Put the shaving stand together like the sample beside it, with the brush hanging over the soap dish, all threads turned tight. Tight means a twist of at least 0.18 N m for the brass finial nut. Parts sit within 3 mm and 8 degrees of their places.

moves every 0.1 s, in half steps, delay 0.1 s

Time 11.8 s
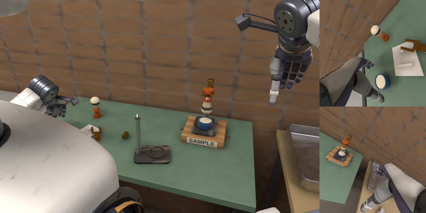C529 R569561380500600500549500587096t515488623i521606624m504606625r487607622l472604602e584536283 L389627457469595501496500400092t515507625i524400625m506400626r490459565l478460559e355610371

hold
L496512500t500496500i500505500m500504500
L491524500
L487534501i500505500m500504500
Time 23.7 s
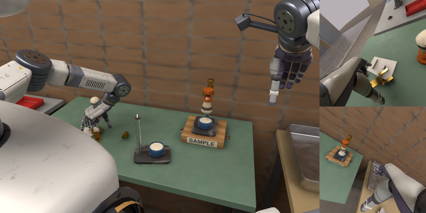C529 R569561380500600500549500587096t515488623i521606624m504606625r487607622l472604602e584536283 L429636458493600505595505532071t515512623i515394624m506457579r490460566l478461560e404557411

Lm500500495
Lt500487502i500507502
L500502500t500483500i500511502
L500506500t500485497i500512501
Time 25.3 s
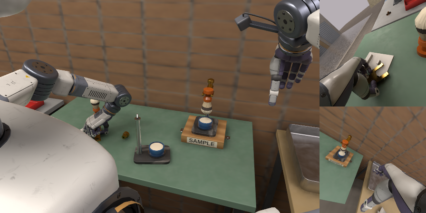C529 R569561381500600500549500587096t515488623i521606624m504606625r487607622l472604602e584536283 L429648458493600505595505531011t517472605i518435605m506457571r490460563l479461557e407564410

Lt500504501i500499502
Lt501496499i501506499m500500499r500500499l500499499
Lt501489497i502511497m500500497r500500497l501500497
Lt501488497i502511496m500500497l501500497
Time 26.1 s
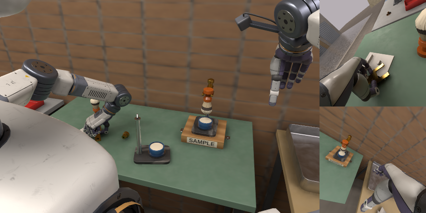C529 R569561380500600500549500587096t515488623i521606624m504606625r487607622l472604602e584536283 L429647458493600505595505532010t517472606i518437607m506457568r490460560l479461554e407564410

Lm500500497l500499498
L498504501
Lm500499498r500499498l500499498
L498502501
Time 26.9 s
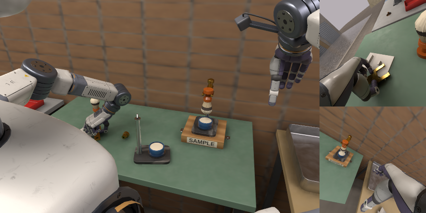C529 R569561381500600500549500587096t515488623i521606624m504606625r487607622l472604602e584536283 L428646458493600505595505532010t518471607i520437608m506455563r490458556l478458551e406563410

L500486500r499498499
L500490500
hold
hold
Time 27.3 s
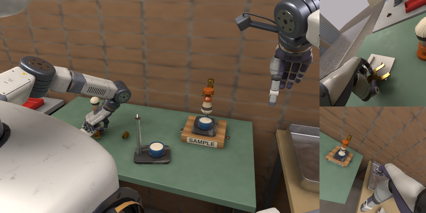C529 R569561380500600500549500587096t515488623i521606624m504606625r487607622l472604602e584536283 L429643458493600505595505531010t518471607i520437608m506455562r490457556l478458551e405562410

L504482498499504498500
L511460495498512496500e485464500
L527434486497532493500e473442499
L543418479495550489500e468432497
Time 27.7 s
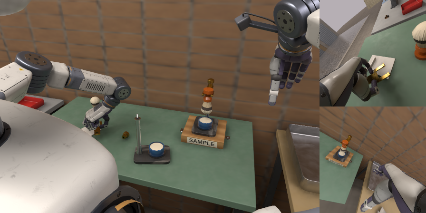C529 R569561381500600500549500587096t515488623i521606624m504606625r487607622l472604602e584536283 L432635457497600504598502520010t518471607i520437608m506455562r490457556l478458551e402555410

L556406473494564487500
L564402472494574485500
L567402469494580487500
L567406469496578491500e476442484
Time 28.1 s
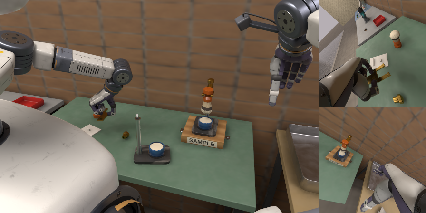C529 R569561380500600500549500587096t515488623i521606624m504606625r487607622l472604602e584536283 L446614450508600499594492466010t518471607i520437608m506455562r490457556l478458551e394541408

L568412466499578494500e482446484
L568422461503580497500e485456485
L572442455505578498500e493470490
L580460448506574499500e508478494
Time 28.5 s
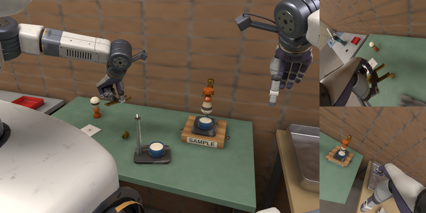C529 R569561380500600500549500587096t515488623i521606624m504606625r487607622l472604602e584536283 L461597441509599495557491418010t518471607i520437608m506455562r490457556l478458551e392531405

L588484442510568502500e530482498
L597502438512564503500e546488501
L588518442511556504500e549496503
L571524452508544503500
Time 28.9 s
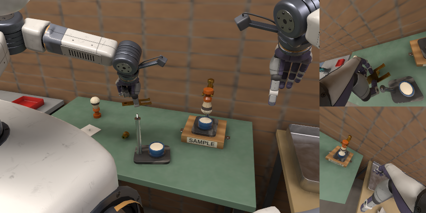C529 R569561380500600500549500587096t515488623i521606624m504606625r487607622l472604602e584536283 L481597428504600500512499401010t518471607i520437608m506455562r490457556l478458551e401528405

L541520473504524500500
L517516488502510499500
hold
L500502500
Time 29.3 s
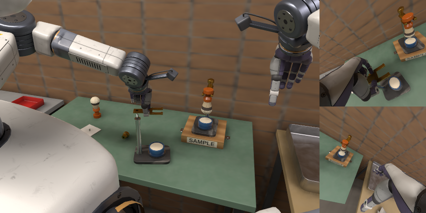C529 R569561381500600500549500587096t515488623i521606624m504606625r487607622l472604602e584536283 L486600425504600501500501400010t518471607i520437608m506455562r490457556l478458551e405529406

hold
Li501513493
L500500500
L500502500
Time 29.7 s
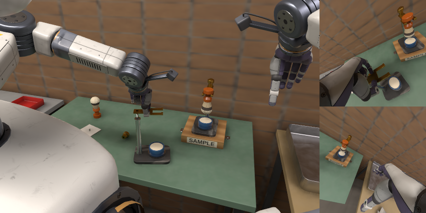C529 R569561380500600500549500587096t515488623i521606624m504606625r487607622l472604602e584536283 L486600425504600501501501400010t518471607i520437608m506455562r490457556l478458551e405529406

L500504500502500499500
L500504500
L499506498
L499510498
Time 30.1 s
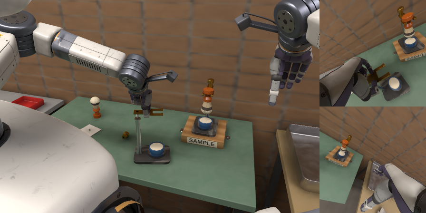C529 R569561380500600500549500587096t515488623i521606624m504606625r487607622l472604602e584536283 L486601425504600502501502400010t518471607i519437608m506455562r490457556l478458551e405530406

L500512500
L500514500
L500512500
L500508500
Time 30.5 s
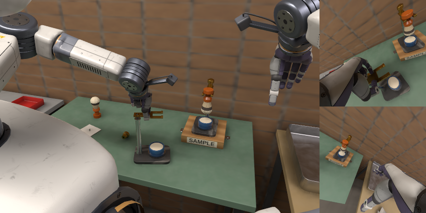C529 R569561381500600500549500587096t515488623i521606624m504606625r487607622l472604602e584536283 L486604425504600502501502400010t518471607i519437608m506455562r490457556l478458551e405531407

L500504500
hold
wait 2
L500500500498500501500
L500502500
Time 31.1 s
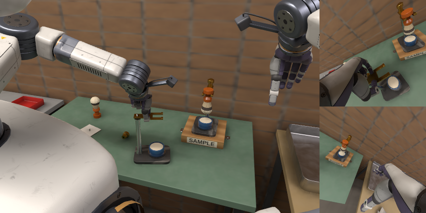C529 R569561380500600500549500587096t515488623i521606624m504606625r487607622l472604602e584536283 L486605425504600502501502400010t518471607i519437608m506455562r490457556l478458551e405532407

L500504500
L500506500
L500506500
L500506500
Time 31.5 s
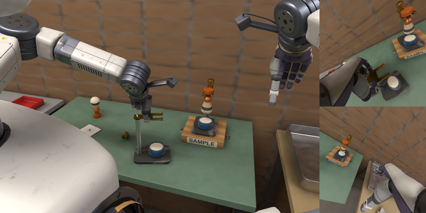C529 R569561380500600500549500587096t515488623i521606624m504606625r487607622l472604602e584536283 L486606425504600501501501400010t518471607i519437608m506455562r490457556l478458551e406533407

L500504500
L500502500
hold
hold
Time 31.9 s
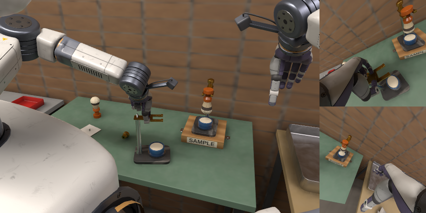C529 R569561380500600500549500587096t515488623i521606624m504606625r487607622l472604602e584536283 L486607425504600501501501400010t518471607i519437608m506455562r490457556l478458551e406533407

L502502499500500509500
L502504499500500520500t502489495e537488495
L502506499501500528500
L504504498499500529500
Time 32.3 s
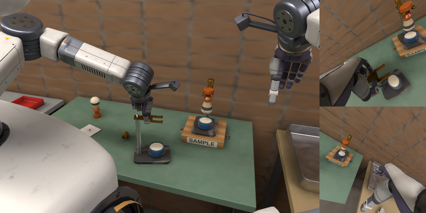C529 R569561381500600500549500587096t515488623i521606624m504606625r487607622l472604602e584536283 L486607425494600501501501400010t518471607i519437608m506455562r490457556l478458551e412531406

L504504498500500524500
L502504499501500517500
hold
hold
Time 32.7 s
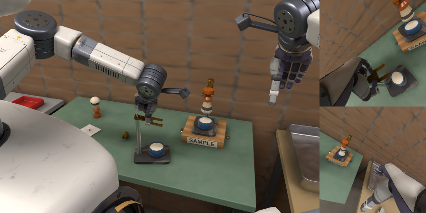C529 R569561380500600500549500587096t515488623i521606624m504606625r487607622l472604602e584536283 L486608424478598502500502400010t519471607i519437608m506455562r490457556l478458551e419531405

Lt500492497i500510495
L501500502t500497499i500504499
L501498502t500501500i500499500
L500494500501500502500t500503500i501497500
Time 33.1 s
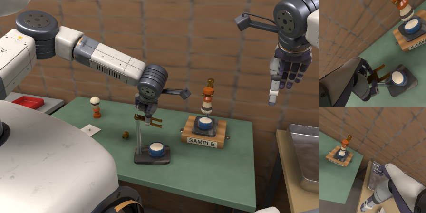C529 R569561381500600500549500587096t515488623i521606624m504606625r487607622l472604602e584536283 L486608425478598501500502400010t519471608i519437608m506455562r490457556l478458551e419531405

L500480500t500506500i501494500
L499466507500496500500t498515503i498484503m500501505r500502504l501502504
L492458526500484500500t497513503i497485504m500502507l500501503
L483460547498468501500m500501508r500502507l501502506e502486495
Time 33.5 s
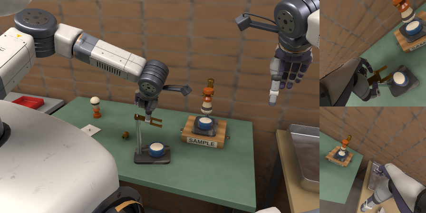C529 R569561380500600500549500587096t515488623i521606624m504606625r487607622l472604602e584536283 L486603426478598501503502400026t518482609i518426610m506456565r490458558l478459553e418529404

L471480567498450501500i498496501m500500506r500500504l500501503e510500498
L460504583498436501500m500500505r500500504e517520504
L450536581498430501500m500500503l500500502e522542510
L445562570499430503500r500500502e523558512
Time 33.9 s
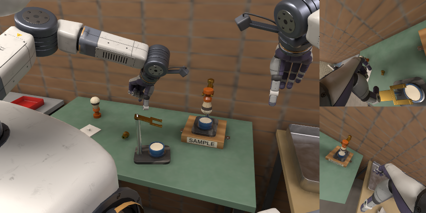C529 R569561380500600500549500587096t515488623i521606624m504606625r487607622l472604602e584536283 L478600441479597491542500409034t516487610i516419612m506457573r490459563l478461556e421532405

L443582560499432503500r500500502e525568511
L450590550498436501500l501500501
L458592543500442500500r500501501l501500501
L463588536501448502500
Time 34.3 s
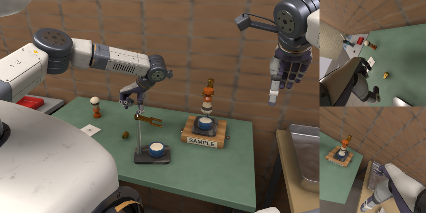C529 R569561380500600500549500587096t515488623i521606624m504606625r487607622l472604602e584536283 L467619453486597479581499442034t516487610i516419612m506457574r490459565l478461558e427549407

L472566525501462502500l500500501
L481542517500476500500
L491518508500488500500
L496506502
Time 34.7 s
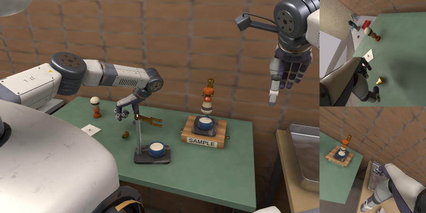C529 R569561381500600500549500587096t515488623i521606624m504606625r487607622l472604602e584536283 L462631458491597476593500464034t516487610i516419612m506457574r490460566l478461559e432560406

hold
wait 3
Lt499501501i499499501
Lt501505507i499494508
Lt502512512i499485512
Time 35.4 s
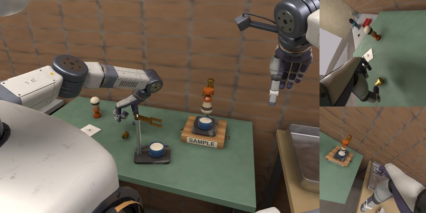C529 R569561380500600500549500587096t515488623i521606624m504606625r487607622l472604602e584536283 L462632458491597476594500465036t515488611i515418613m506457574r490460566l478461559e432560406

Lt498519511i500480510
Lt497518506i501485504
Lt499512501i501492500
hold
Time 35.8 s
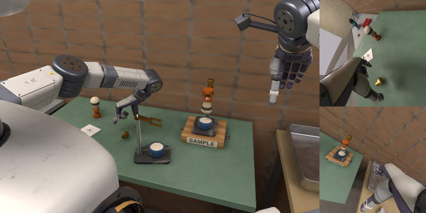C529 R569561380500600500549500587096t515488623i521606624m504606625r487607622l472604602e584536283 L462632458491597476594500465068t514509624i515396624m506457574r490460566l478461559e432560406

hold
Lt500501500
L499506498t500489501i500512501
L500518496
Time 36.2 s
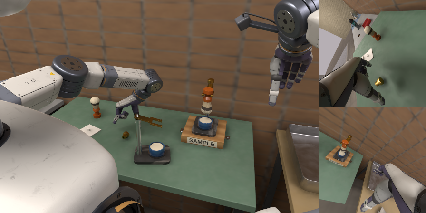C529 R569561380500600500549500587096t515488623i521606624m504606625r487607622l472604602e584536283 L462632457491597476594500465068t515510623i515399625m506457574r490460566l478461559e432560406

L499528492502500499500t500486501i500513500
L498534490i500511500
L498534490i500512500
L499530492t500497498i500512500e504510498
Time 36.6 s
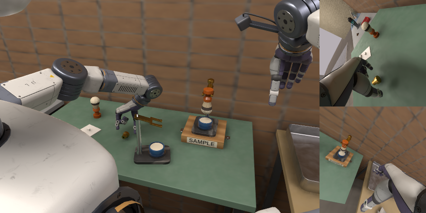C529 R569561380500600500549500587096t515488623i521606624m504606625r487607622l472604602e584536283 L461639456491597477594500465044t515496625i515416626m506457574r490460566l478461560e431563406

L498520496t500492499i500511500
L499512498t500489500i500505500
L499506498t500488500i500503500
Lt500499500i500502500
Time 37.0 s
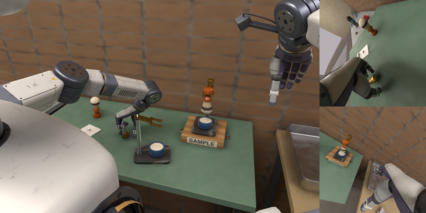C529 R569561380500600500549500587096t515488623i521606624m504606625r487607622l472604602e584536283 L461642455491597477594500465029t515485624i515426625m506457574r490460566l478461560e431564406

Lt500494499i501511498m500500499r500500499l501500499
L500500500t500497500i500501500m500500501r501500500l501500500
Lt500495500m500500501r500500501
Lt500496501i499502501r500500501
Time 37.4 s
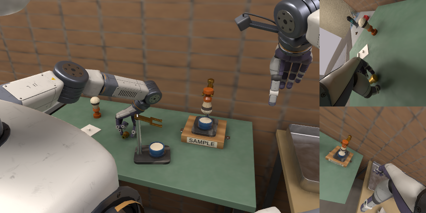C529 R569561380500600500549500587096t515488623i521606624m504606625r487607622l472604602e584536283 L461642455491597477594500465023t515481624i515429625m506457574r490460566l479461559e431564406

Lt500496500i500504500
Lt500495500i500505500
Lt500494500i500506500
hold
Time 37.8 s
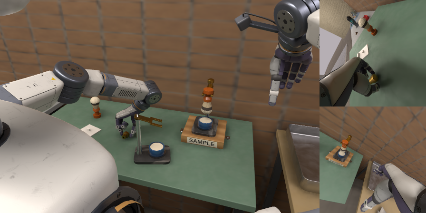C529 R569561380500600500549500587096t515488623i521606624m504606625r487607622l472604602e584536283 L461642455491597477594500465015t515475624i515434626m506457574r490460566l479461559e431564406

Lt499495500i500506500
Lt500494498i501507498m500500499r500500499
Lt501486496i502515495m500500497r500500497l500500498
Lt503478492i504522491
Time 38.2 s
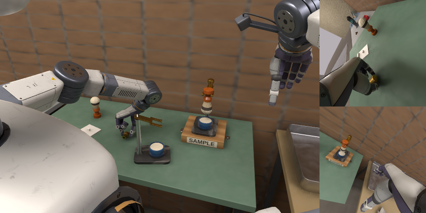C529 R569561380500600500549500587096t515488623i521606624m504606625r487607622l472604602e584536283 L461642455491597477594500465012t515474624i515437625m506457573r490460565l479461559e431564406

Lt503477493m500500497r500500497l501500497
Lt502476493i504522492m500500497r500500497
Lm500500497r500500497l501500498
Lm500500497r500500497l500500498
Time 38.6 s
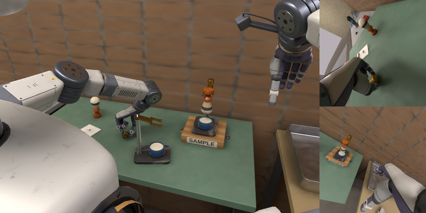C529 R569561380500600500549500587096t515488623i521606624m504606625r487607622l472604602e584536283 L461642455491597477594500465011t515472624i517437626m506456569r490460562l479461556e431564406

Li502523491m500500497r500500497l500500498
hold
L500490500502500499500t503477493m500500497r500499497l500499498
L499472498501502497500
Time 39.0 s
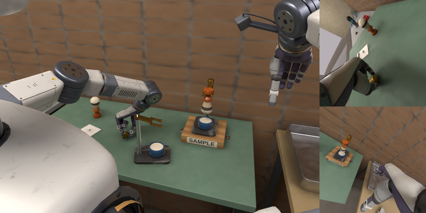C529 R569561381500600500549500587096t515488623i521606624m504606625r487607622l472604602e584536283 L461642455491597477593500464011t515472624i515437626m506456566r490460559l479460553e431564406

L498452496502508490500m500500497l500499498
L497436488502518480500
L494430481503530466500m500499498r499499499l500499499e385424517
L493428475504540455500e363426507
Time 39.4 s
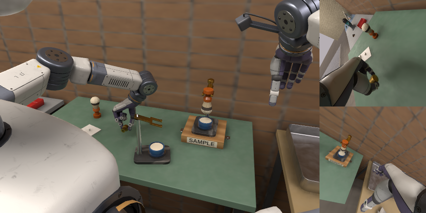C529 R569561381500600500549500587096t515488623i521606624m504606625r487607622l472604602e584536283 L461629453503598480587487452011t515472624i515437626m507456563r490459557l478459552e414551410

L493426470505548446500
L496426467506550443500r500498499
L497428469506550443500
L500432470506552443500
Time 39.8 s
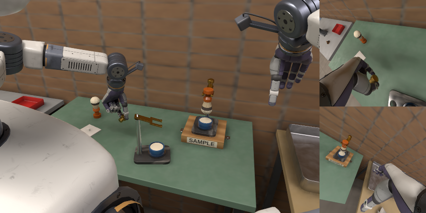C529 R569561380500600500548500587096t515488623i521606624m504606625r487607622l472604602e584536283 L461613446535591477553461425011t515472624i515437626m507455563r490457556l478458551e382543406

L504436470507552440500
L508442468505552441500
L512448468506552443500e425530463
L517450469506552443500e443530468
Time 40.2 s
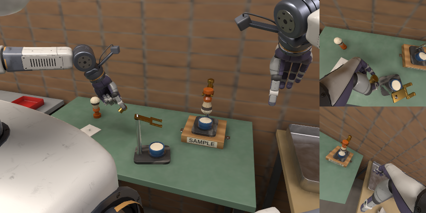C529 R569561380500600500549500587096t515488623i521606624m504606625r487607622l472604602e584536283 L464599438559571462500453412011t515472624i515437626m507455563r490457556l478458551e360549398

L521458469505552441500e459536476
L527472473505552441500
L533486477505550441500
L539500479505550441500
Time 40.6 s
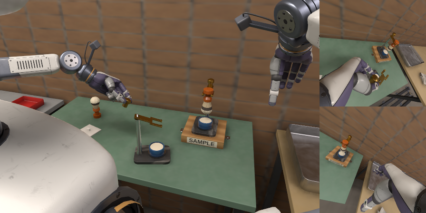C529 R569561380500600500549500587096t515488623i521606624m504606625r487607622l472604602e584536283 L470590431566546440448469420011t515472624i515437626m507455563r490457556l478458551e356558395

L540510481505546446500
L534516483504536455500e547584517
L525518487503526468500e541578508
L512518493502514484500e525550502
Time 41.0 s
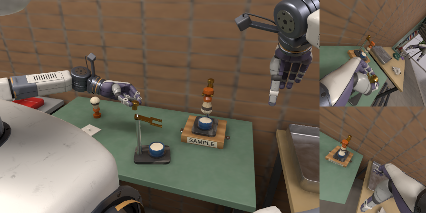C529 R569561381500600500549500587096t515488623i521606624m504606625r487607622l472604602e584536283 L477592426558527423422493438011t515472624i515437626m507455563r490457556l478458551e365575398

L505512496499506494500e511522500
hold
L501502497500500500500
L500500500
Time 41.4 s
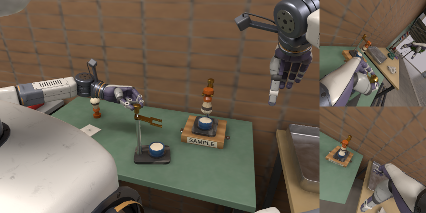C529 R569561380500600500549500587096t515488623i521606624m504606625r487607622l472604602e584536283 L477594426557526422420496440011t515472624i515437626m507455563r490457556l478458551e366578398

hold
L500500500501500497500
L499502498505500491500
L499504498504500489500e499522492
L499506498
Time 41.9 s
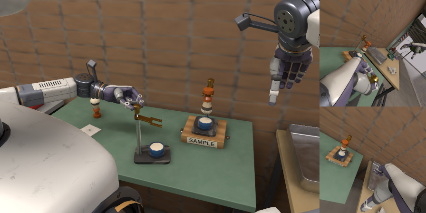C529 R569561380500600500549500587096t515488623i521606624m504606625r487607622l472604602e584536283 L477594426558525422420500440011t515472624i515437626m507455563r490457556l478458551e366580398

L500506500e502518495
L502506499e505520496
L502508499
L500506500
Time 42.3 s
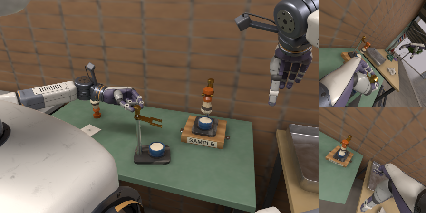C529 R569561380500600500549500587096t515488623i521606624m504606625r487607622l472604602e584536283 L477596426558524422420501440011t515472624i515437626m507455563r490457556l478458551e367584397

hold
hold
L500500500
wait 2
L500504500e503514497
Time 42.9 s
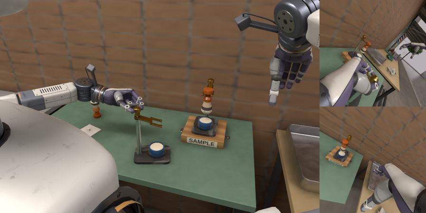C529 R569561380500600500549500587096t515488623i521606624m504606625r487607622l472604602e584536283 L477596426558524422420501440011t515472624i515437626m507455563r490457556l478458551e366584397

L500508500e504520494
L500508500e505516496
L500506500e503510497
hold
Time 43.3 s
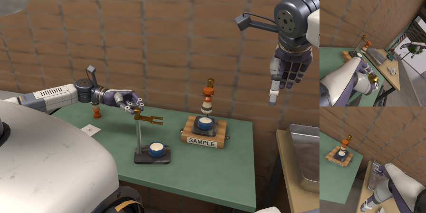C529 R569561380500600500549500587096t515488623i521606624m504606625r487607622l472604602e584536283 L477598426558524422420501440011t516472624i515437626m507455563r490457556l478458551e367588396

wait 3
Rr500499500
Ri501500500m501500500r500480501l501492504
Ri502500500m502500500r501448487l503463506
Ri502500500r502438457l507439486
